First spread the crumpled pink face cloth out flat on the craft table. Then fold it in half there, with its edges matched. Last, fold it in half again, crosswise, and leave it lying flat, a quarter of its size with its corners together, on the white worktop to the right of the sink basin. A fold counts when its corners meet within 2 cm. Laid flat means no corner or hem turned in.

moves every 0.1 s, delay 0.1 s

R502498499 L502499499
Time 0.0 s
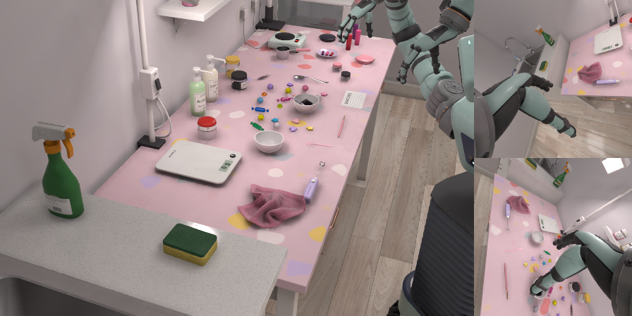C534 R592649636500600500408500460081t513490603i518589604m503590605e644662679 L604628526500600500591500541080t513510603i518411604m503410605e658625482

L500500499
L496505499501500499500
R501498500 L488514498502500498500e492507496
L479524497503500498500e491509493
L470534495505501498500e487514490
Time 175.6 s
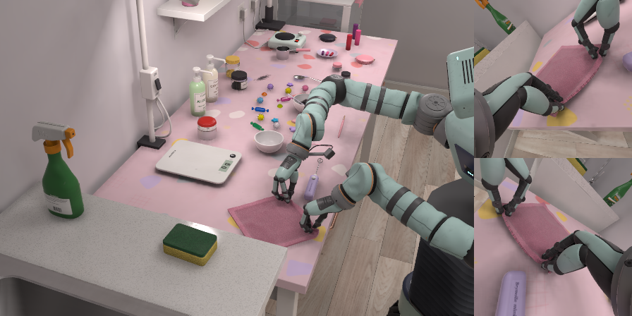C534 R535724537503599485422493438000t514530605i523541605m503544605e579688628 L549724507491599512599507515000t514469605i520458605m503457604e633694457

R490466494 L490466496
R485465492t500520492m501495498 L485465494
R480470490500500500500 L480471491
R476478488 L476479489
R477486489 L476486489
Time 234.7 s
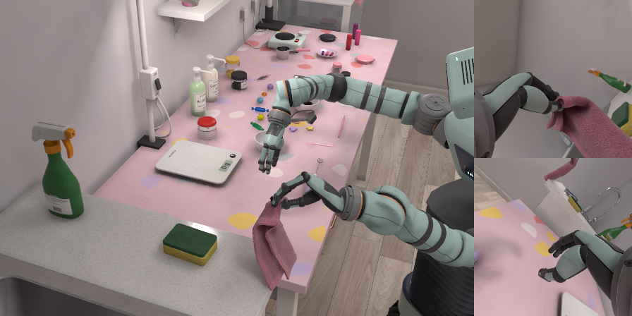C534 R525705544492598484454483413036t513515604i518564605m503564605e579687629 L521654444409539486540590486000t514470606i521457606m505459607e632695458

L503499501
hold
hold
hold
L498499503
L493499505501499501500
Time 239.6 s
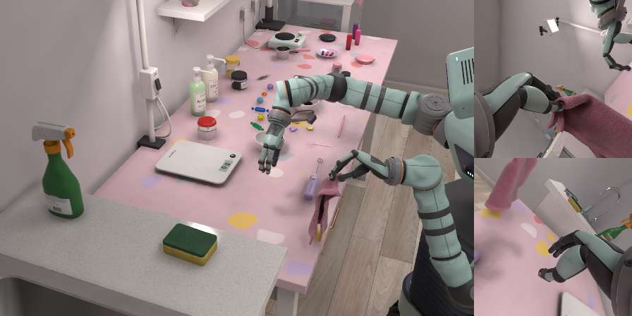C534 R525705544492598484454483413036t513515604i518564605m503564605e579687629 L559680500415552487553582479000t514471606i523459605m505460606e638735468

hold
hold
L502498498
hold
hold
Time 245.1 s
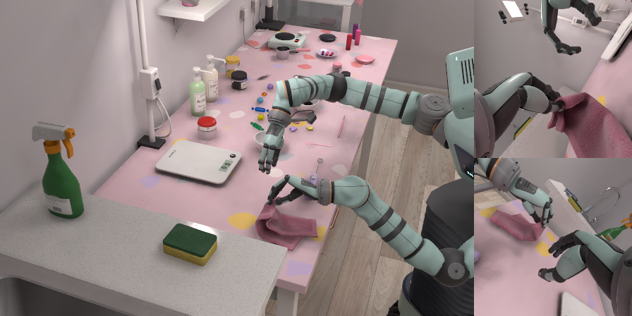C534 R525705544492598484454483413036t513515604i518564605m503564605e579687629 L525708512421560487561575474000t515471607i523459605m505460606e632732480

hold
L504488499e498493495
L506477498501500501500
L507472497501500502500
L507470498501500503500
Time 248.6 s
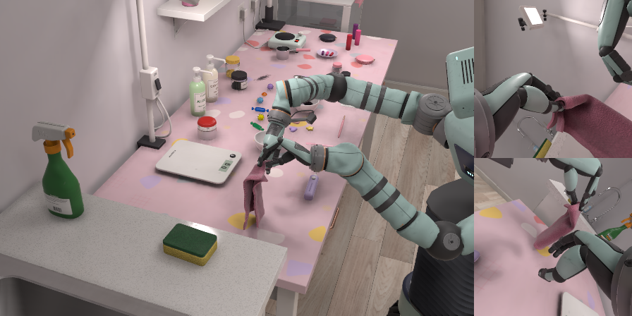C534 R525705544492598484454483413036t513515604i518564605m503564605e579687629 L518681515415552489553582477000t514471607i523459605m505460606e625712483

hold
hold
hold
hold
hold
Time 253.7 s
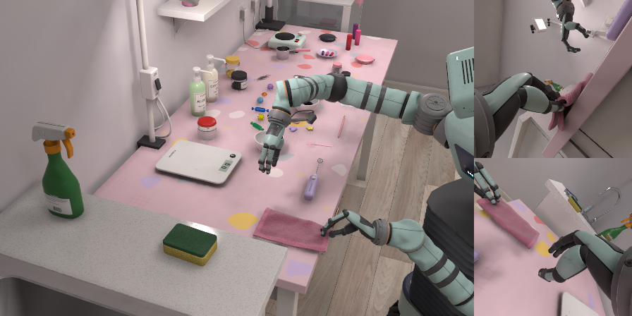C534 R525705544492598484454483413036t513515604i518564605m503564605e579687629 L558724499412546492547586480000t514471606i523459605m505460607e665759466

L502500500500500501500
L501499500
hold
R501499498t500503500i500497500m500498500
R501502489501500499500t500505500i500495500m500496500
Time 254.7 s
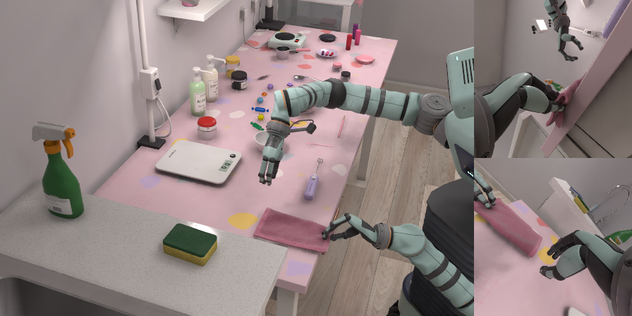C534 R524709532495599488455487411023t513521604i518556605m503558605e576688616 L559725499411545492546587480000t514471606i523459605m505460607e666760467

R500507475502499499500t500504500i500495500m500496500
R500510476502499499500i500494500m500496500
R500512477502498499500t500504500m500496500
R500513480502498500500t500504500m500496500
R501515485501498500500t500504500m500496500
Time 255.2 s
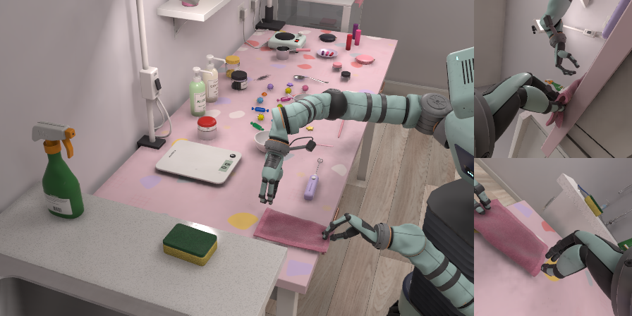C534 R524715520497600492457492410012t513526604i518549606m504552605e575690604 L559725499411545492546587480000t514471606i523459605m505460607e666760467

R501517491501499500500t499504500m500497500
R501515496t500503499i500497499m500499500
R501511499t500501500i500500499m500499500
R501505500t500503499i500497499
Rt501509497i500494498m500497499
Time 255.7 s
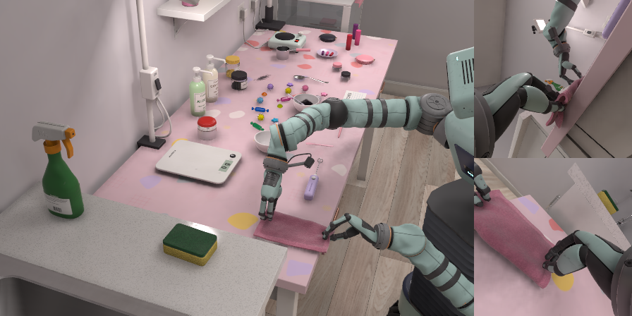C534 R524724515498600494459494409004t513531604i518546605m504548605e574694599 L559725499411545492546587480000t514471606i523459605m505460607e666760466

Rt501514495i499491497m500496498
Rm500496498
hold
Rt502506498i500494498m500499500
Rt502504499i500495499m500500501
R501498501t501502500i500496499m500501501
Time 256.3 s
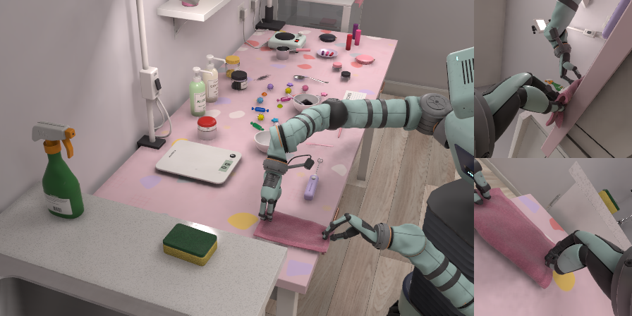C534 R524724515497600494459493409000t512537602i517544605m503544604e574694599 L559725499411545492546587480000t514471606i523459605m505460607e666760467

Rt501501500i500497499
Rt501500500i500498499
Rt501499501i500499500
hold
R502499502t500499500i500499500m500501501
R503499505t500497500i500504500m500502501
R504498506
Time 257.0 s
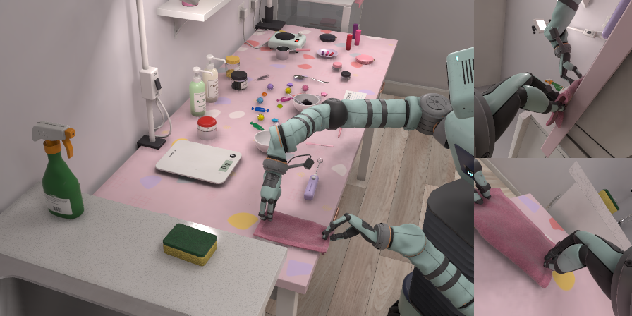C534 R524724516497600494459493409000t512534604i518543605m503545605e574694599 L559725499411545492546587480000t514471606i523459605m505460607e666760467

R504498507
R504498507m500501500 L501498500
R504498507
hold
R502498502
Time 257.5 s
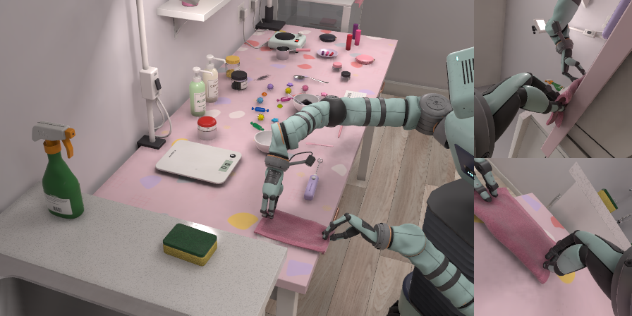C534 R525724519497600494459493409004t512531604i518547605m503548605e574694604 L559725499411545492546587480000t514471606i523459605m505460607e666760466

hold
hold
hold
R501491500
R501485499
R502487494
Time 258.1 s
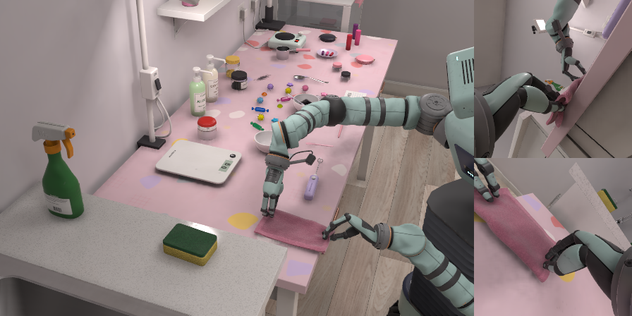C534 R525722520497600494459493409004t512531604i518547605m503548605e574693604 L559725499411545492546587480000t514471606i523459605m505460607e666760466

R501493490
R501500489
R501506492e500502489
R501509496
R501508500
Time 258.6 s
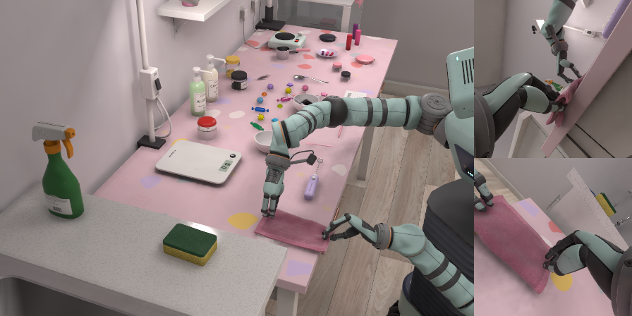C534 R525722515498600494459494409004t512531604i518547605m503548605e574693600 L559725499411545492546587480000t514471606i523459605m505460607e666760467

R503505504
R504500506
R504498507
R504498507
R504498507
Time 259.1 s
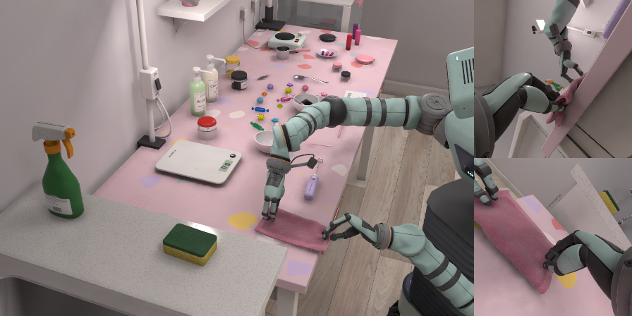C534 R526724517497600494459493409004t512531604i518547605m503548605e574694603 L559725499411545492546587480000t514471606i523459605m505460607e666760466

R504498506
R503498504
hold
hold
R500491502t500496500i500504500m500504500 L497487502499500497500
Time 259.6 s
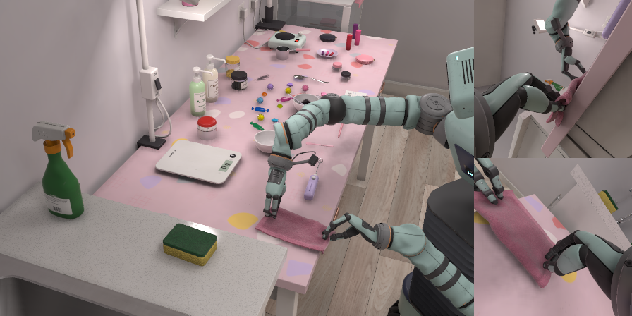C534 R527724520497600494459493409004t512531604i518547605m503548605e574694606 L559725499411545492546587480000t514471606i523459605m505460607e666760466

R499483505t500491500i500509500m500509500 L493476504497500494500e474478489
R498480510t500486500i500514500m500513500 L491470507496500492500e468472490
R497482515499500500500t500487500i500512500m500512500 L489469508496500491500e466470496
R496485522498501501500 L487469509496500490500e465467501
R496488526498501501500 L485469511496500490500e466466505
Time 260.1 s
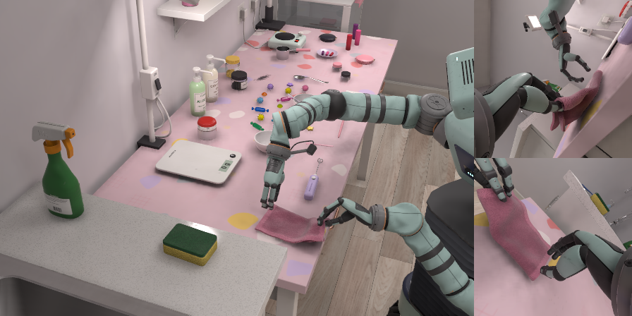C534 R525717524497600493459493409029t512519604i518560605m503560605e575690608 L554714501417555489556580476000t514471607i523459605m505460606e653749463

R495488528498501501500 L485470511495500490500
R495489529498501501500 L485470510495500490500
R495490529498501501500 L485470510496500490500
R495490528498501501500 L485471511496500490500
R496491526 L484473512495500490500
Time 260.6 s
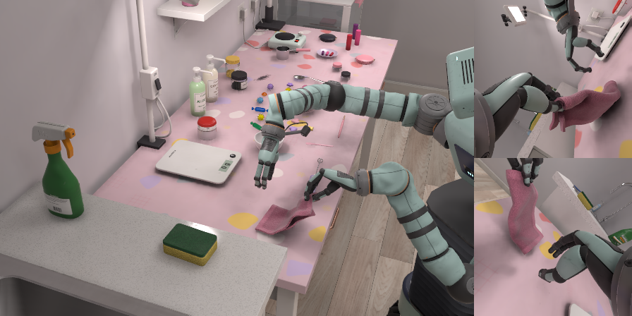C534 R521711541495599489457487411036t512515604i518563605m503564605e577689623 L544697508431570483571563469000t514472607i522459605m505460606e632725470

R497492523499500501500 L482475511495500490500
R498494519 L479477512496500490500
R500496515499499500500 L477480514496500490500
R500496514499499500500 L476481514495499490500
R501496514499499501500 L476482513495500490500
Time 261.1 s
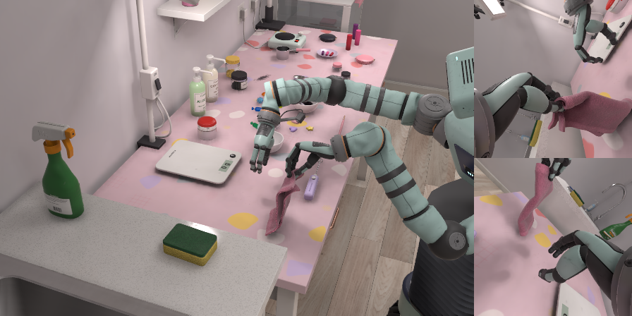C534 R519708552494599486458485411036t512515604i518563605m503564605e580689630 L532686515447581477583544465000t514472607i522460605m505461606e623700484

R501497512499499501500 L480484512496500491500
R501497510499499500500 L485487509497500494500
R501497508 L493492504
R501497505500499500500 L499497500500500500500
hold
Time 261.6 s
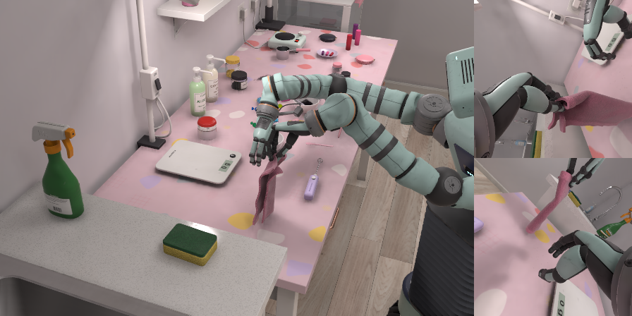C534 R519708558494599484459483410036t512515604i518563605m503564605e581690634 L524680520458586472587531463000t514472607i522460605m505461606e622683496

R501498500 L502499499
hold
hold
hold
hold
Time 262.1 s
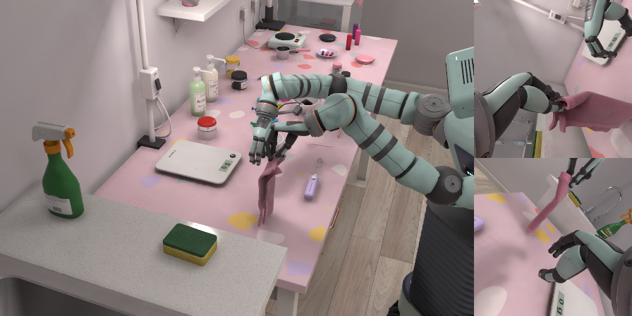C534 R519708558494599484460483410036t512515604i518563605m503564605e581690634 L524680519457586472587531463000t514472607i522460605m505461606e622683496

L503499499
R502498498 L504499499
hold
hold
hold
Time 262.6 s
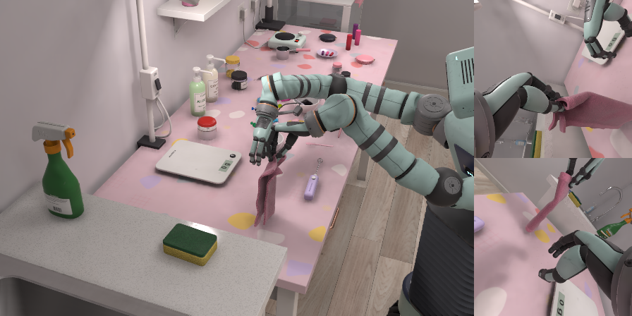C534 R519708558494599484460483410036t512515604i518563605m503564605e581690633 L524680519457586472587531463000t514472607i522460605m505461606e622684496

hold
hold
hold
hold
hold
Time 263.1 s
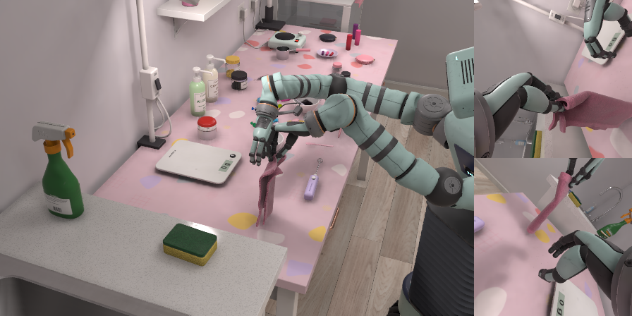C534 R519708558494599484460483410036t512515604i518563605m503564605e581690633 L524680519457586472587531463000t514472607i522460605m505461606e622684496

hold
hold
hold
hold
hold
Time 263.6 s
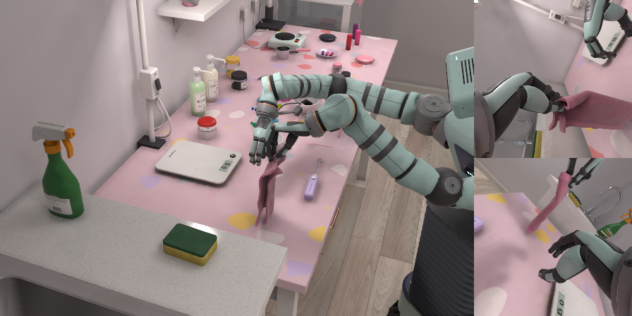C534 R519708558494599484460483410036t512515604i518563605m503564605e581690633 L524680519457586472587531463000t514472607i522460605m505461606e622684496

hold
hold
hold
hold
hold
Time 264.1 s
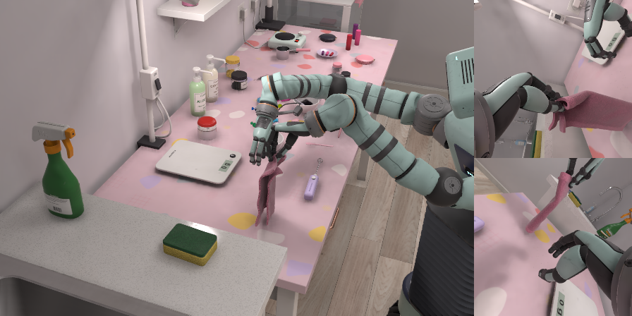C534 R519708558494599484460483410036t512515604i518563605m503564605e581690633 L524680519457586472587531463000t514472607i522460605m505461606e622684496

hold
hold
hold
hold
hold
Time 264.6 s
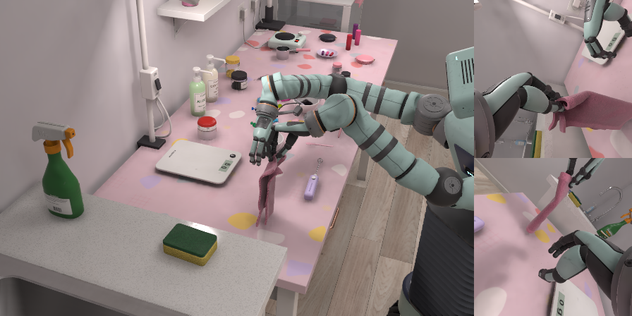C534 R519708558494599484460483410036t512515604i518563605m503564605e581690633 L524680519457586472587531463000t514472607i522460605m505461606e622684496

hold
hold
hold
hold
hold
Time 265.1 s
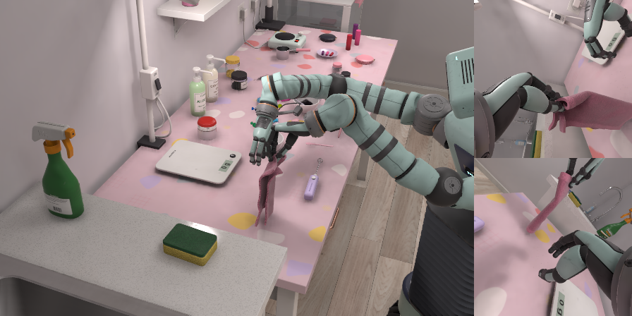C534 R519708558494599484460483410036t512515604i518563605m503564605e581690633 L524680519457586472587531463000t514472607i522460605m505461606e622684496

hold
hold
hold
hold
L499504499501500503500
L498509499503500506500
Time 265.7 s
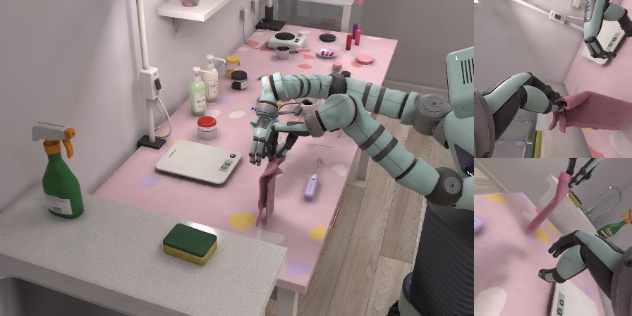C534 R519708558494599484460483410036t512515604i518563605m503564605e581690633 L524680519457586472587532463000t514472607i522460605m505461606e622684496

L506511497502500505500
L515512495501500502500
L521511495
L524509494501500501500
L524509494501500502500
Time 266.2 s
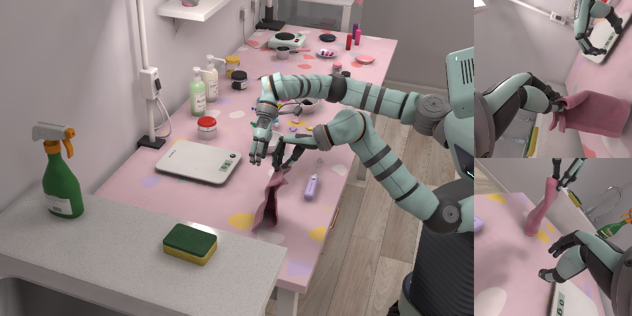C534 R519708558494599484460483410036t512515604i518563605m503564605e581690634 L530688517451583475585539464000t514472607i522460605m505461606e622700486

L523510493501500503500
L522511493502500504500
L522511493502500504500e509525482
L521512493503500506500
L519513492503500507500
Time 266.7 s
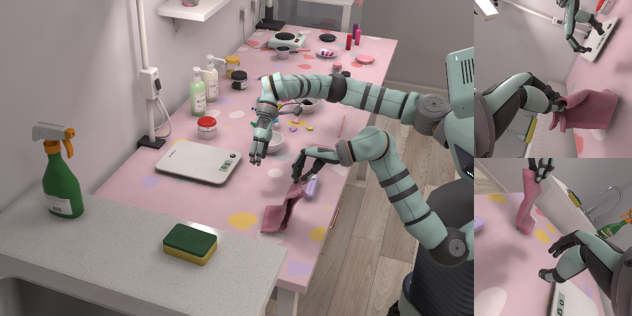C534 R519708558494599484460483410036t512515604i518563605m503564605e581690634 L542695514443579478581548466000t514472607i522460605m505461606e627716476

L519515491503500507500
L519515491504500508500
L518516492504500508500
L517517492504500509500
L515518492504500510500
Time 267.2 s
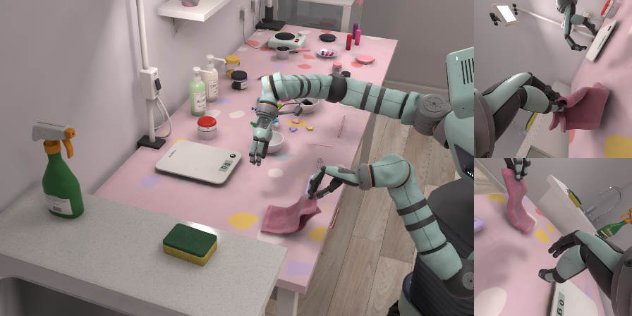C534 R519708558494599484460483410036t512515604i518563605m503564605e581690634 L550703510433572483573561469000t514471607i523459605m505460606e635730469

L515518492504500510500
L515518492505500510500
L514519493505500510500
L513520494505500511500
L512520494504500511500
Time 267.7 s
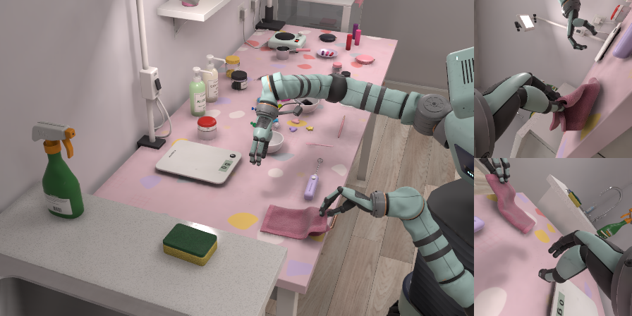C534 R519708558494599484460483410036t512515604i518563605m503564605e581690634 L558715506418557489558578476000t514471607i523459605m505460606e653749464

L511520494504500509500
L510520495503500508500e525519500
Re499499497 L508516497502500506500
L506511498502500504500
L504505498
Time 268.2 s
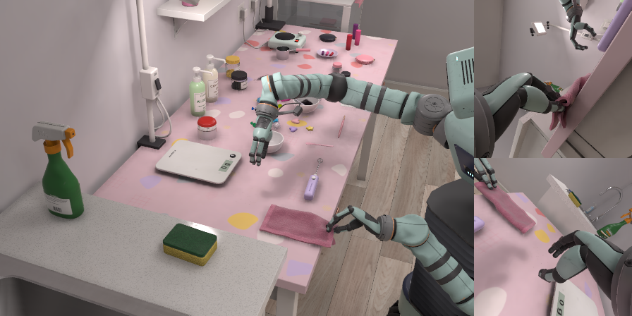C534 R519708558494599484460483410036t512515604i518563605m503564605e581689634 L562724504411546492546586480000t514471606i523459605m505460607e665759465

hold
hold
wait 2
Lt501476492i494509497m499508495
Lt499489497i495496501m499511491
Lt499512501i497477503m499513478
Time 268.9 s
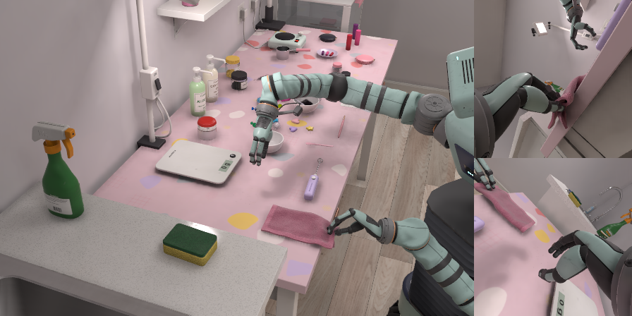C534 R519708558494599484460483410036t512515604i518563605m503564605e581689634 L563725504411546492546586480000t514470606i521458605m506459606e666759465

Lt500527500i495459500m499509464
L501498500t500533498m501501462
Lt499526497i496473496m501494479
Lt499517496i497487496
Lm500498498
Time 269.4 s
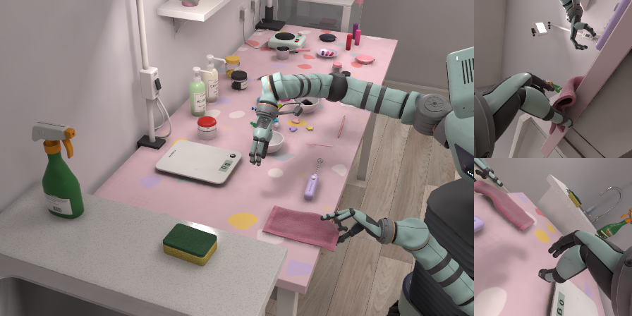C534 R519708558494599484460483410036t512515604i518563605m503564605e581689634 L562725504411546492546586480051t513504605i515416606m505465564e666759465

Lm500498498
hold
hold
L508495496499500498500t500501500
L517491491498500495500
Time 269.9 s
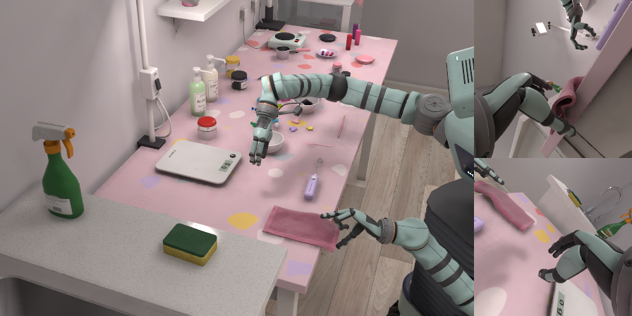C534 R519708558494599484460483410036t512515604i518563605m503564605e581689634 L563725504412546492547586480058t513510603i513415605m505463562e666759464

L517483488497500491500
L510475488495501485500
L501470490494501480500
L494467491493501478500
L486473494494502477500
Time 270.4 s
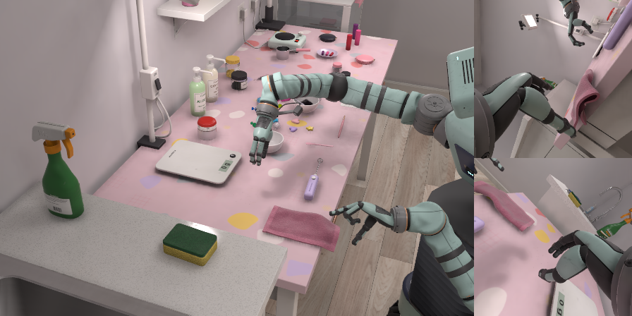C534 R519708558494599484460483410036t512515604i518563605m503564605e581689634 L567714498427567487567569473059t513511603i513415605m505463562e654742453

L477484496495502477500
L470494498497501478500
L466501500498501479500
R501498500 L465504501498501480500
L465505500498501480500
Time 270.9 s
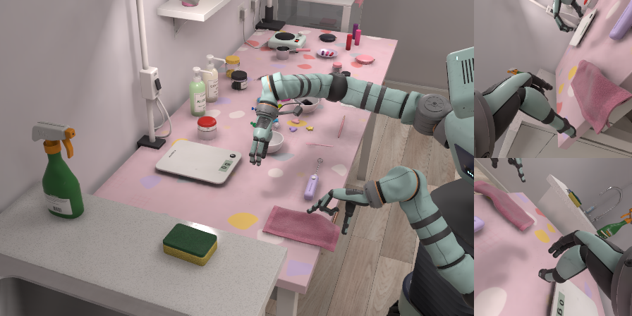C534 R519708558494599485460483410036t512515604i518563605m503564605e581689634 L553710496460590483588533467059t513511603i513415605m505463562e635719459

L468505501498501482500
L472504501498501485500
L478504501499501488500
L483504500499501490500
L490502500499500494500
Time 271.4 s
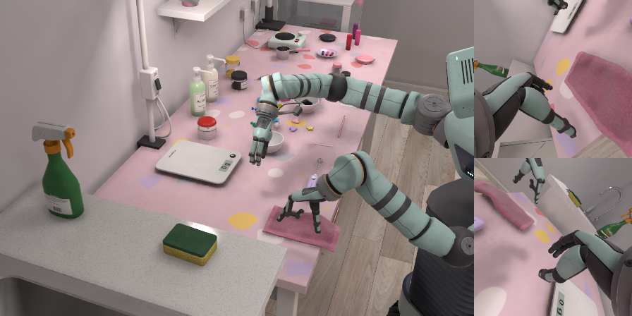C534 R519708558494599484460483410036t512515604i518563605m503564605e581689634 L537713496489598481593503464059t513511603i513415605m505463562e625701474

hold
hold
hold
L502500500
hold
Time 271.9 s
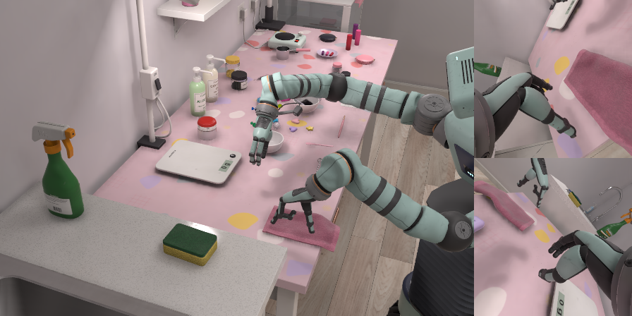C534 R519708558494599484460483410036t512515604i518563605m503564605e581689634 L536714496493598480593499464059t513511603i513415605m505463562e624700476

L501500501
hold
hold
L506501511499500501500
L509504523497500502500
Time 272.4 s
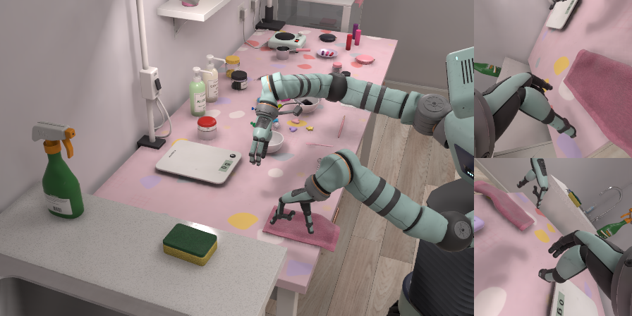C534 R519708558494599484460483410036t512515604i518563605m503564605e581689634 L535714497493598480593500464059t513511603i513415605m505463562e624701477

L509506525496500502500
L509508523496500501500
L508513518
L506517511
L504516505
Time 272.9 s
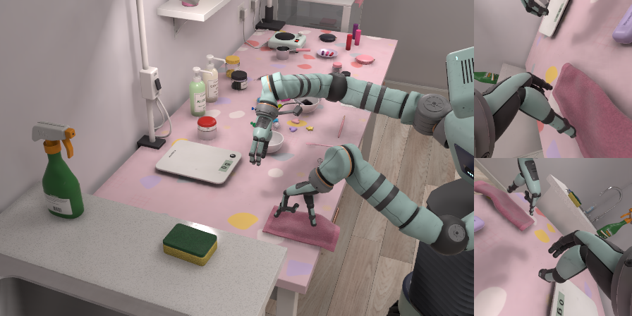C534 R519708558494599484460483410036t512515604i518563605m503564605e581689634 L539720509490596474593500464059t513511603i513415605m505463562e624707479

L502513501
L497505501
L493500502
L491499503i500495498
L490499503i500494498
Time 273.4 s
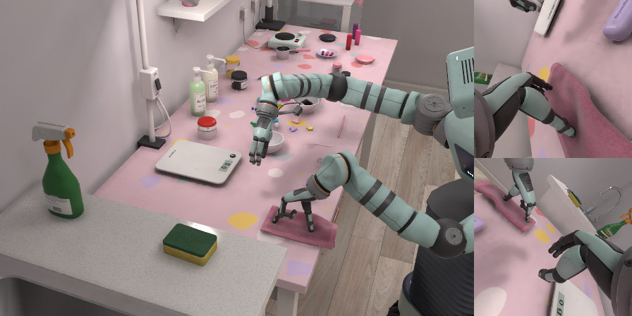C534 R519708558494599484460483410036t512515604i518563605m503564605e581689634 L537725510491596474593499464059t513511603i513415605m505463562e624707482

L490499503500500501500i500494498
L490499503i500494498
L492498503
L494497502t501500500
L497489500
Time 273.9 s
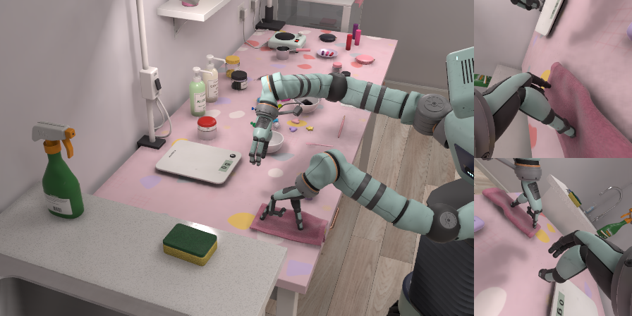C534 R519708558494599484460483410036t512515604i518563605m503564605e581689634 L530725512490596474593500464062t512511603i513409603m505463562e622701489

L500482496i500501500
L501482489i500502501
L501488483i500502501
L501493479
L501495477t499500500
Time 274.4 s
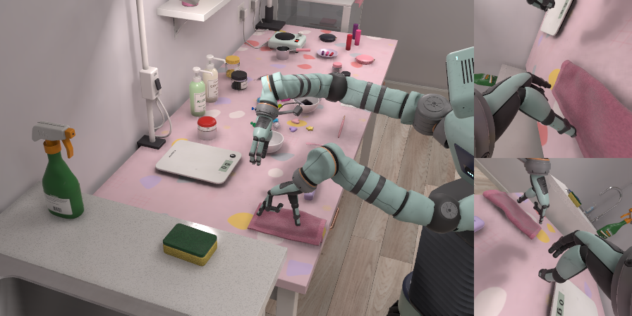C534 R519708558494599484460483410036t512515604i518563605m503564605e581689634 L529719507490596474593500464061t513511603i513410603m505463562e622697487

L501496479
L501497484
L502497490
hold
hold
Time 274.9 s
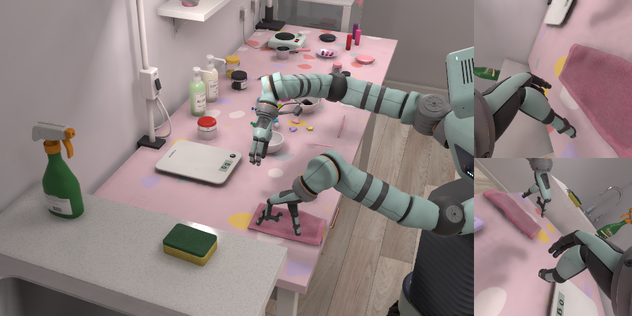C534 R519708558494599484460483410036t512515604i518563605m503564605e581689634 L528718498490596474593500464061t512511603i513411604m505463562e622696485

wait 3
L504498500
hold
L504498499
hold
L503498500
